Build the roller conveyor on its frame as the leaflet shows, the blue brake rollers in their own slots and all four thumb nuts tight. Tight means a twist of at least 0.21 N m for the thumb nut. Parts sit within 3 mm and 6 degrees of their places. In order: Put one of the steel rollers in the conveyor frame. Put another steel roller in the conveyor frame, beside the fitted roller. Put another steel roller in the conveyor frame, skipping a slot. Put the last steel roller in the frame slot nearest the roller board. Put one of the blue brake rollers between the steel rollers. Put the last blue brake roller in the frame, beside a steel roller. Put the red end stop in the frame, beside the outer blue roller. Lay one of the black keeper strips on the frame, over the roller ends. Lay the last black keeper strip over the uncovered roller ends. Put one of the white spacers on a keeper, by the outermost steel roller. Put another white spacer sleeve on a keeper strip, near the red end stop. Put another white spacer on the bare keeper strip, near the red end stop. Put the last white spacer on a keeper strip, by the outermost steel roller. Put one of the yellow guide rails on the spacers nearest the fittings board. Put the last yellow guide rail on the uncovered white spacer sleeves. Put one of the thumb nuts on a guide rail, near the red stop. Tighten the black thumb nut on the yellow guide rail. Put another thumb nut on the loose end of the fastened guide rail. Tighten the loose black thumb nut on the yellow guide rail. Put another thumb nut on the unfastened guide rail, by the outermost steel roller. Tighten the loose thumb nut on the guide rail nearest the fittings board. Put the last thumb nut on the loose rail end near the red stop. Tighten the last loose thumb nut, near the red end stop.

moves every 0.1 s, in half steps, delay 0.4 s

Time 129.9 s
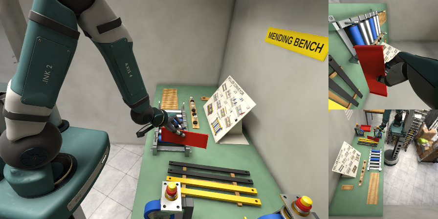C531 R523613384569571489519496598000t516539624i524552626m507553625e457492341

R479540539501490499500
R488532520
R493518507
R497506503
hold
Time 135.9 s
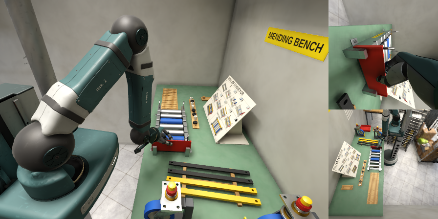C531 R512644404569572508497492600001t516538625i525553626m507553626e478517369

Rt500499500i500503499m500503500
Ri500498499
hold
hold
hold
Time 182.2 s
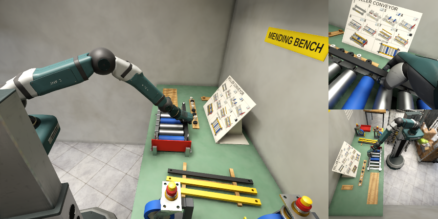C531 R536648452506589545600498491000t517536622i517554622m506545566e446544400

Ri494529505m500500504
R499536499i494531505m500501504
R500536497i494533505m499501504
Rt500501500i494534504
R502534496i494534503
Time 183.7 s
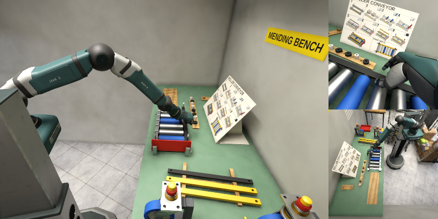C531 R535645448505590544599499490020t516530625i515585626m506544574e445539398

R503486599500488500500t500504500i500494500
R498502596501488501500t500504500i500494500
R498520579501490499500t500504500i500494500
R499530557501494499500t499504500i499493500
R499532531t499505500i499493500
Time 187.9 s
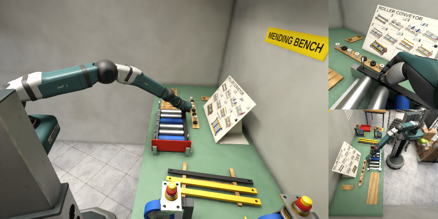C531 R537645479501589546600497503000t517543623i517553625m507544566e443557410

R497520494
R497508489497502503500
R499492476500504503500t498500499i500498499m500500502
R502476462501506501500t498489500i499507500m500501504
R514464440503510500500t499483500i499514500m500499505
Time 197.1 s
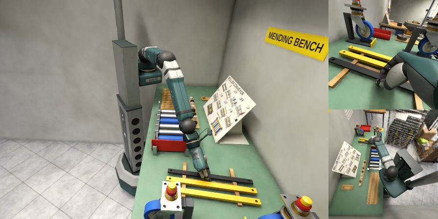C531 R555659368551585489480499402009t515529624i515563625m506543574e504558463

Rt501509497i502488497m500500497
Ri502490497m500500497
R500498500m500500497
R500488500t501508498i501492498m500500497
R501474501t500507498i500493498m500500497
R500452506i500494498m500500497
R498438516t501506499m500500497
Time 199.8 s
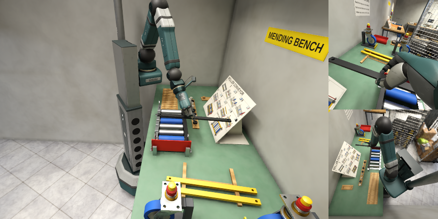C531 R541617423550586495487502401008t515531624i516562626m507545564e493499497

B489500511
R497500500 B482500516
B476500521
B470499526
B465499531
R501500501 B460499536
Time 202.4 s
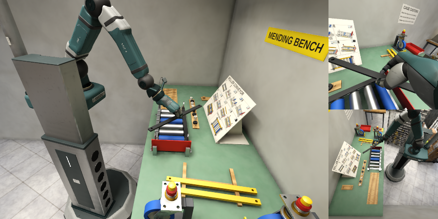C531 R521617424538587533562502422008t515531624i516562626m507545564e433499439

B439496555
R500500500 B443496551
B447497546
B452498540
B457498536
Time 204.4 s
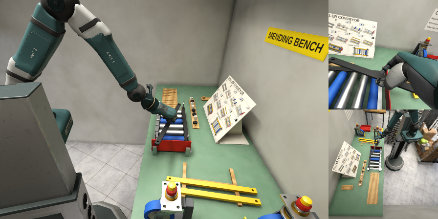C531 R511617415517587547593502463008t515531624i516562626m507545564e427499387

R491504520501496499500 B500500500
R481508543501490499500
R472512566502486496500
R467514578502484496500
R461516587503482497500
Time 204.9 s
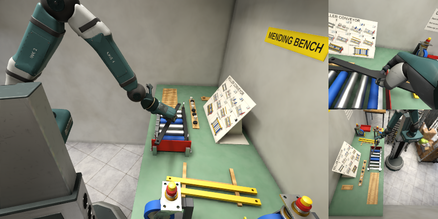C531 R511617415517587547593502463008t515531624i516562626m507545564e427499387

R460516591504480496500
R460514591503480494500
R462514588503480494500
R468518574503484497500
R475524557503488497500
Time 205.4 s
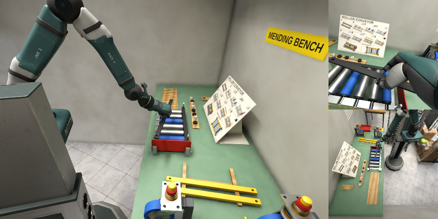C531 R503620431513586550597500475008t515531624i516562626m507545564e427501394

R484526535503492497500
R491524517500496497500
R497516506
hold
R499500501500500500500
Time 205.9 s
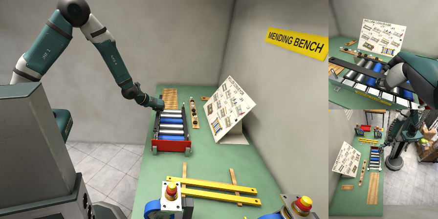C531 R495625451508584554599497490008t515531624i516562626m507545564e428504404

hold
hold
hold
Rt500505498m500500501
hold
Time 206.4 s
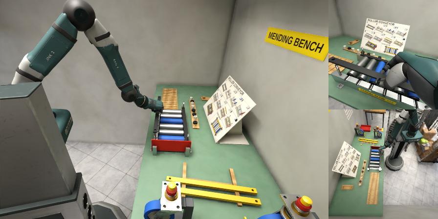C531 R494629453508584554600496492008t515531624i516562626m507545564e430507406

hold
hold
R501508499
R501516499
R501516499
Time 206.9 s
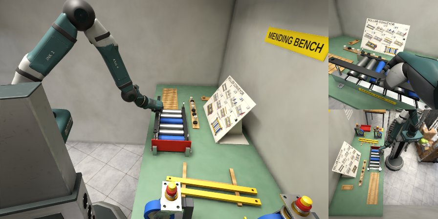C531 R494629453508584554600496492008t515531624i516562626m507545565e430507406

R500508497
R500504497
R503504500
R503504503
R497504503
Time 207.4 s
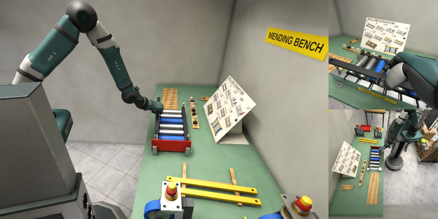C531 R494631453508584554600496492008t515531624i516562626m507545565e431509407

hold
R496502498
R500504497
R501504499
hold
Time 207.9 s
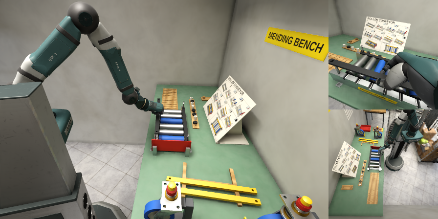C531 R494632453508584554600496492008t515531624i516562626m507545565e432510407

hold
hold
R500496500
R500490500
R501488499501502501500
R501492499503504503500
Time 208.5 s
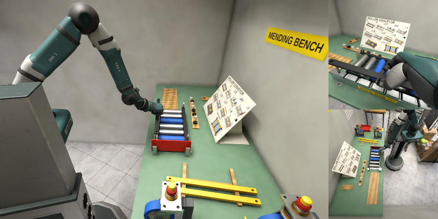C531 R494633453508584554600496492008t515530624i516561626m507545565e432510407

R500496500503504503500
R500496500503504503500
R500494500503504503500
hold
R500498500501502501500
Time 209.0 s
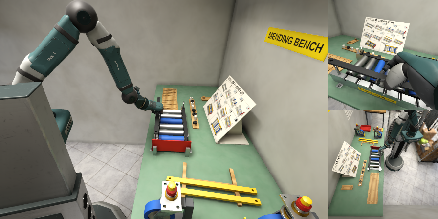C531 R494631453508583555599497490008t515530624i516561626m507545565e431509407

R500498500
hold
hold
hold
hold
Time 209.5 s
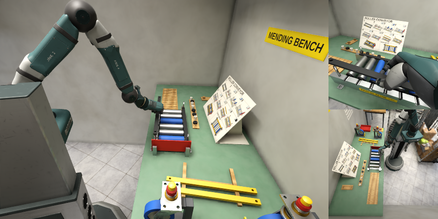C531 R494630453507582556599499488008t515530624i516561626m507545565e431508406

hold
R499500499499500501500
R499500499497498500500
R500502497
R500504497499500501500
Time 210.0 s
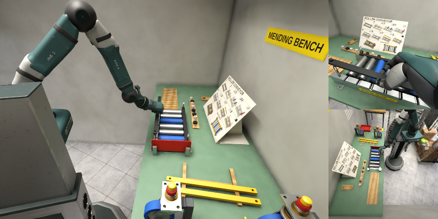C531 R494630453507582556599499488008t515530624i516561626m507545565e431508406

R501506499
R503504503
R501506504
R498506504
R496506501
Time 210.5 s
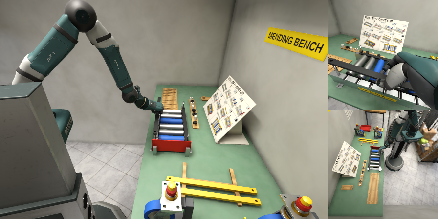C531 R494631452507583555599500488008t515530624i516561626m507545565e431508406

R494504497
R497504497
R501504499
hold
hold
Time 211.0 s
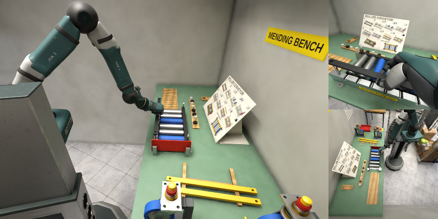C531 R494632453506583555599500489008t515530624i516561626m507545565e432509407

hold
R501502499500502503500
R504504499501504504500
R504504499
R500504500
R497504500499498499500t501505500
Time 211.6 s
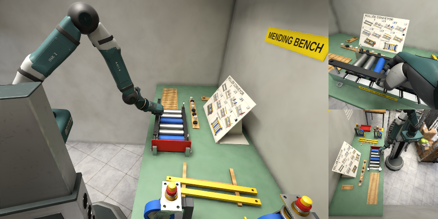C531 R494633453506583555599500488008t515530624i516561626m507545565e432510407

R496504501
R497504500500498497500
hold
R500504500500500500500
R501504499500502503500
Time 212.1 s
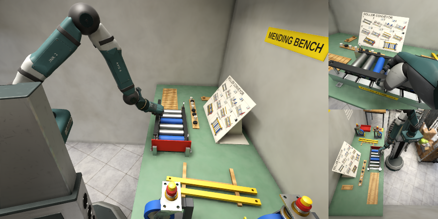C531 R494634453506583555599502487008t515530624i516561626m507545565e433510407

hold
hold
hold
R501506499
R501512499
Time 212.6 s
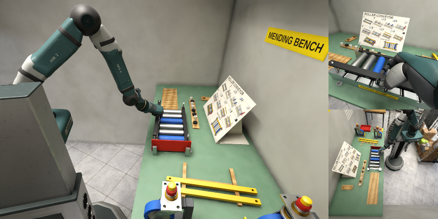C531 R494635453506583555599501488008t515530625i516561626m507545565e433511408

R501510499
R500506497
R497506500
R496506501
R497506500
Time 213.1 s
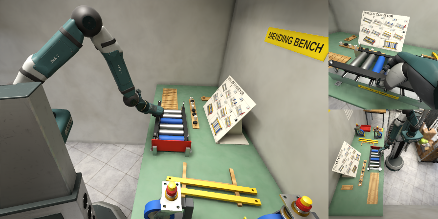C531 R494636453506583555599502487008t515530625i516561626m507545565e434512408

R497508500
R499508499
R499508499
hold
hold
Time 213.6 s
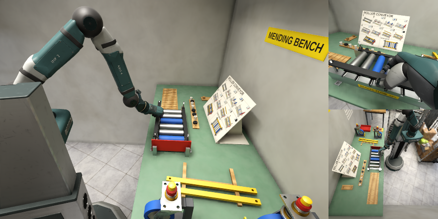C531 R494637453506583556599501487008t516530625i516561626m507545565e435513408

R500504500
hold
hold
Rt499506498i500494498
hold
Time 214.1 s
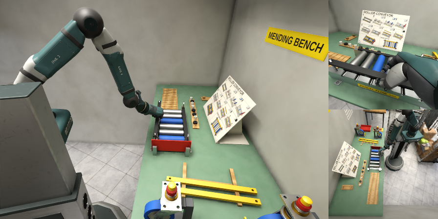C531 R494638452506583555599502487008t516530625i516561626m507545565e435513409

hold
R503502500500500503500
hold
R500502500500500500500
R499502499502498496500
R496502498500498494500
R496502498500498494500
hold
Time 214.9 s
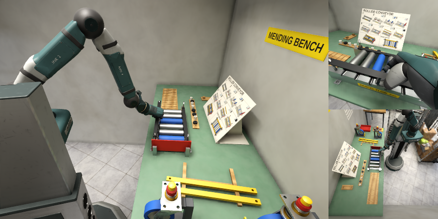C531 R494639453505583555599503487006t516531624i516559625m507545565e435514409

R499502499499500501500
R501502499500502503500
R503502500500502503500
hold
hold
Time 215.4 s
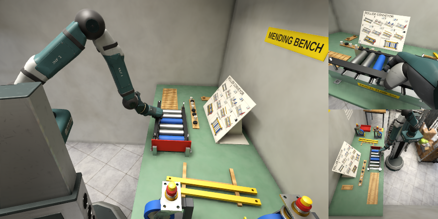C531 R494639452507583556599499488004t515533624i516559625m507545565e436514409

R500498500
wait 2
R501500499500498494500
R501502499500498492500i500498500
R501504499500498494500t501504499
hold
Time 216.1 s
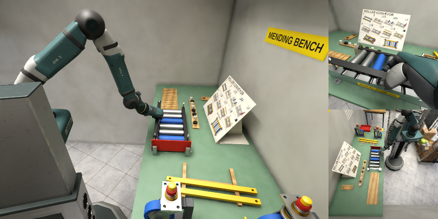C531 R494640452506583555599501488003t515533624i516557624m507545565e436514409

R499502501500502506500t501504499i500498499
R494500503500504511500
R496500501501504510500
R499502501
R500502500500500497500t501503500i501497500
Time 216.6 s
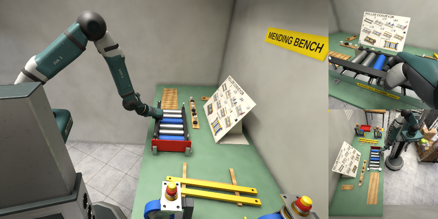C531 R494640452508583555599498489002t515533624i516557625m507545565e437516410

R501502499500498494500
R501500499499498496500i500496499
R501500499t501504499
Ri500495499
Rt501505499
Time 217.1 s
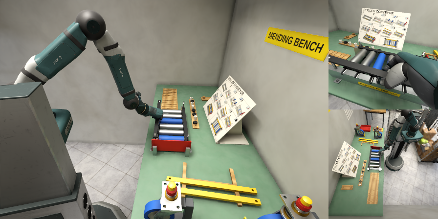C531 R493641453505583556599502487002t515534624i516558625m507545565e436515410

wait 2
R501504501501502501500
R503510503500502503500
hold
R501504501500500500500
R496502498500498494500
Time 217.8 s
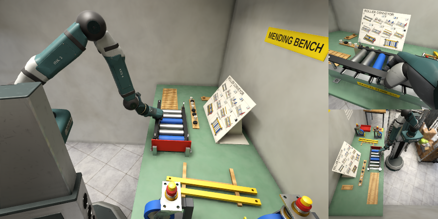C531 R494641452506583555599501488001t515535624i516556625m507545565e437515410

R492504497500496492500
hold
hold
R500502500i501495498
R501504501500502503500
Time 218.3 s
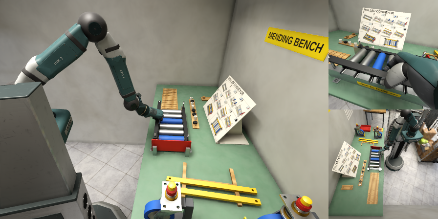C531 R494642453506583555599501488001t515534624i516556625m507545565e438517410

hold
R500500500500502503500
R500498500
R500498500500500500500
Rt500504499
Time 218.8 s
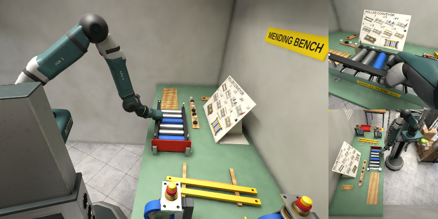C531 R494643453507583555599499489000t516536624i516555625m507545565e438518411

Ri500497499
Rt500502499
Rt500501500i500499500
Rt500498500i500501500
Rt500496500i500503500
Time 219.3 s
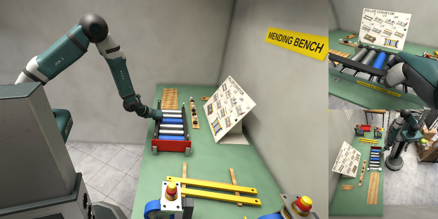C531 R494643453506583555599500489000t516537624i516555624m507545565e438517410

Rt500495500i499505500
Rt500492500i499510500m500499503
Rt500492501i499511501m500499504
Rt500495501i500509501m500500503
Rt500499500i500503500m500500502
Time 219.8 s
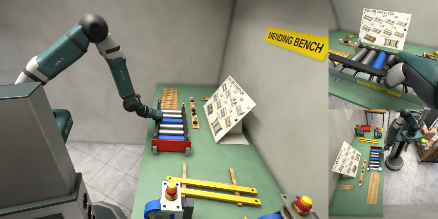C531 R494643453506583555599500489001t516535624i516556625m507545565e438517410

Ri500499500m500500502
Rt500501500m500500502
Ri500498500m500500502
Rm500500502
R500498500m500500502
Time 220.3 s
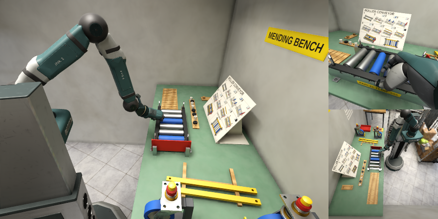C531 R494643453506583555599500489016t515526624i515569625m507544569e438517410

R499488493500502500500m499500502
R498476483t500496500i500503500
R496462476497502500500m500500502
R496456476496500498500m500500501
R500466497493494498500
R504484521489486497500
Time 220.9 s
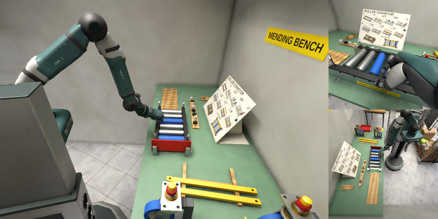C531 R494642452507583555599500488013t515527624i516567625m506544573e438516410

R509494547486480497500
R510494557485476495500
R507494551487478495500
R505496537490484498500
R502498520494492500500
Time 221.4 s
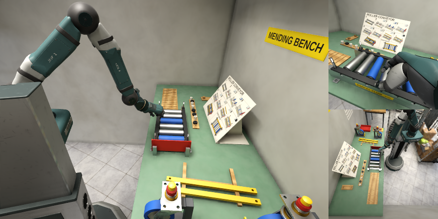C531 R494634451505586550600497494019t515523624i516570625m506544574e433510406

R500500508
hold
hold
B501500499
B506500494
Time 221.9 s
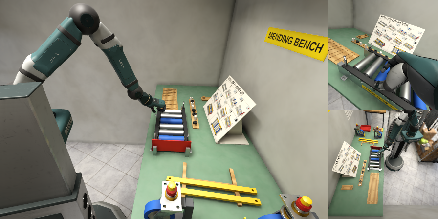C531 R495633460501591542600495508019t515523624i516570625m506544574e432511410

B515500483
B527499469
R501500501 B538498456
B548498446
B556497439
B563496431
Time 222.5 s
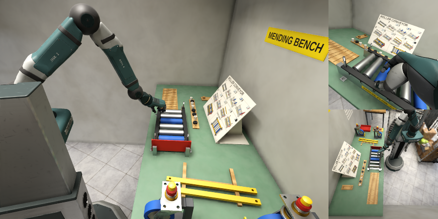C531 R495633460501590543600495507019t515523624i516570625m506544574e432511412

R501502501 B567496425
B569495424
B569495422
R501500499 B568495424
B564496430
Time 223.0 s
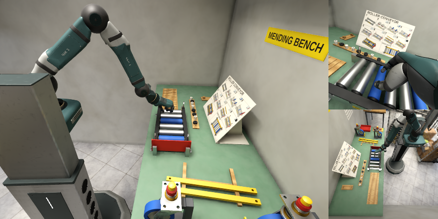C531 R510633461510590541599495486019t515523624i516570625m506544574e437511426

B559496436
B551497443
B542498453
R499500499 B532498465
B521499477
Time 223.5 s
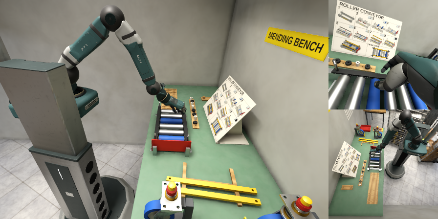C531 R528633458521591537591495459019t515523624i516570625m506544574e448511444

R499500501 B509499490
hold
R499498499
hold
hold
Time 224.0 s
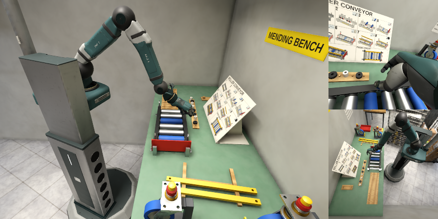C531 R538634454527591533584495446019t515523624i516570625m506544574e457511452

hold
hold
R508502512496492501500 B500500500
R518504527491484503500
R526504539487478504500
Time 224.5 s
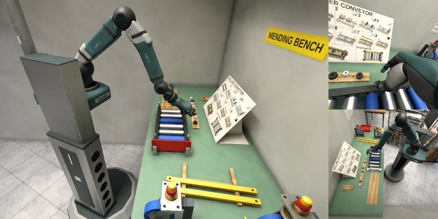C531 R538633454527590533584495446019t515523624i516570625m506544574e457511453

R530504546484474504500
R533504552482470504500
R535506555480468505500
R535506555480468505500
R535508555482470504500
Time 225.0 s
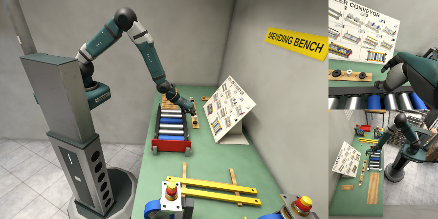C531 R541634458522593530588494454019t515523624i516570625m506544574e458512455

R535506555482470504500
R535506555482470504500
R531506550483472505500
R526508542484476504500
R520514530487480501500
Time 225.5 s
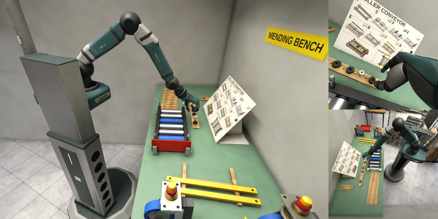C531 R549636471512598518598492481019t515523624i516570625m506544574e462517461

R515520522489482503500
R508522514491486503500
R503520509493490501500
R500514503
hold
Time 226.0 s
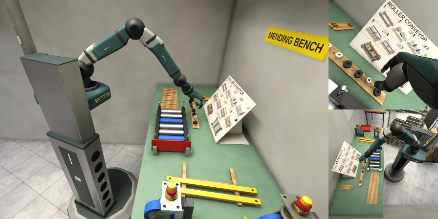C531 R556639482505600505600494505019t515523624i516570625m506544574e466523467

R500500500
hold
hold
hold
hold
